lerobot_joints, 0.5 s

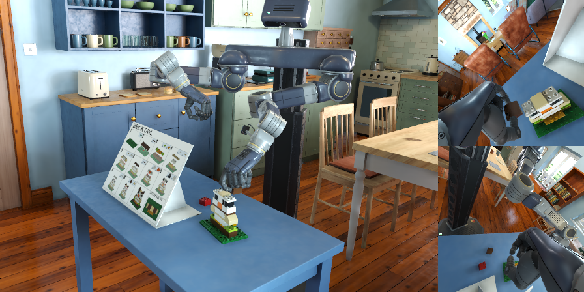R joints 64 95 -77 92 132 -94 -75, 394 -227 317, 0 0 -100, -33 95 0, 0, tips 17 38 106, 19 57 108, 6 43 74, -10 40 66, -22 39 60. L joints -53 78 88 71 -45 -68 -63, 604 -11 162, 1 0 -100, -79 62 -1, 16, tips 18 -25 107, 17 -66 108, 6 -45 62, -10 -41 57, -22 -41 51. Torso joints 560. Base. Camera 1698 331 641, -90 -33 -28, -35 94 3
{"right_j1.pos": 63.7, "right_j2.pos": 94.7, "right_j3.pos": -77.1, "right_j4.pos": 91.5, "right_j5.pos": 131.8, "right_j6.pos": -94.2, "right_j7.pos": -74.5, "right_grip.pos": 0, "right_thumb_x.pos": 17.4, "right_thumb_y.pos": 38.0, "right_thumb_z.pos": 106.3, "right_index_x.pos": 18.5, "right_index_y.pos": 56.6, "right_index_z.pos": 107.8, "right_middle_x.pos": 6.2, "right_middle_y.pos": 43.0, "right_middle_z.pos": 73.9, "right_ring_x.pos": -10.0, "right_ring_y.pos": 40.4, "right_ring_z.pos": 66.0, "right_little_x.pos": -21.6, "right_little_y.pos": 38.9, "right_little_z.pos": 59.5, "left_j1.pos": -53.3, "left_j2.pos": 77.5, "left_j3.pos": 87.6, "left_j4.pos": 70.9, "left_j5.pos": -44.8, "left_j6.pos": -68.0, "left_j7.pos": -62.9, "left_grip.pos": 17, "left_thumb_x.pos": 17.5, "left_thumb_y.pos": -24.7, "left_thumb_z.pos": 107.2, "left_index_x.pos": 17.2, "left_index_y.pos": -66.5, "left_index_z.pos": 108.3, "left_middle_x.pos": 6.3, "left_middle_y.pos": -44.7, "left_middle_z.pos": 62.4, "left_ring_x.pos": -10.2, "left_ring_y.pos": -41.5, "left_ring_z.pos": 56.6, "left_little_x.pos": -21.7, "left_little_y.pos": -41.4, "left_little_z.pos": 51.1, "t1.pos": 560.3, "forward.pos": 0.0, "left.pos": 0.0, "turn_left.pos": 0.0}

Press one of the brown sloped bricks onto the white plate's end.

{"right_j1.pos": 63.8, "right_j2.pos": 94.7, "right_j3.pos": -77.1, "right_j4.pos": 91.6, "right_j5.pos": 131.8, "right_j6.pos": -94.2, "right_j7.pos": -74.5, "right_grip.pos": 0, "right_thumb_x.pos": 17.4, "right_thumb_y.pos": 38.0, "right_thumb_z.pos": 106.3, "right_index_x.pos": 18.7, "right_index_y.pos": 56.2, "right_index_z.pos": 107.4, "right_middle_x.pos": 6.3, "right_middle_y.pos": 43.3, "right_middle_z.pos": 73.4, "right_ring_x.pos": -10.1, "right_ring_y.pos": 40.5, "right_ring_z.pos": 65.8, "right_little_x.pos": -21.4, "right_little_y.pos": 38.9, "right_little_z.pos": 59.5, "left_j1.pos": -55.4, "left_j2.pos": 76.3, "left_j3.pos": 87.8, "left_j4.pos": 70.9, "left_j5.pos": -43.7, "left_j6.pos": -68.2, "left_j7.pos": -63.0, "left_grip.pos": 0, "left_thumb_x.pos": 18.8, "left_thumb_y.pos": -46.3, "left_thumb_z.pos": 97.5, "left_index_x.pos": 21.4, "left_index_y.pos": -45.6, "left_index_z.pos": 97.0, "left_middle_x.pos": 6.3, "left_middle_y.pos": -44.8, "left_middle_z.pos": 62.3, "left_ring_x.pos": -10.5, "left_ring_y.pos": -41.4, "left_ring_z.pos": 56.8, "left_little_x.pos": -21.5, "left_little_y.pos": -41.9, "left_little_z.pos": 50.4, "t1.pos": 560.3, "forward.pos": -0.1, "left.pos": 0.2, "turn_left.pos": 0.0}
